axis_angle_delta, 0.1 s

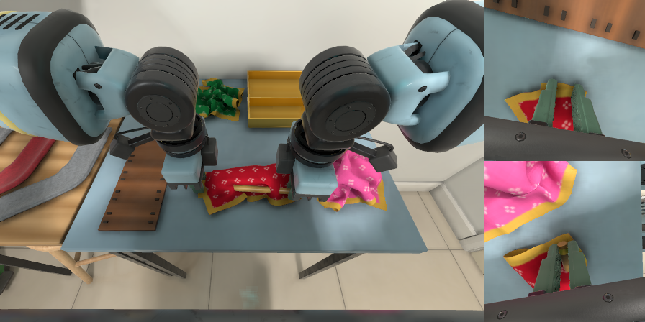R 420 -96 27, 1 0 -100, -100 6 -1, 11. L 444 85 14, 1 -1 -100, 100 0 1, 20. Base. Head 0 54. Camera 245 0 362, 58 0 -81, 0 -100 0

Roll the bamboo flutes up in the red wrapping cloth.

right position: -0.1 -0.8 0.1; rotation: 0.09 0.70 0.71 0.1; gripper: 0.7
left position: 0.0 0.0 -0.3; rotation: 0.73 0.68 0.03 0.2; gripper: 2.0
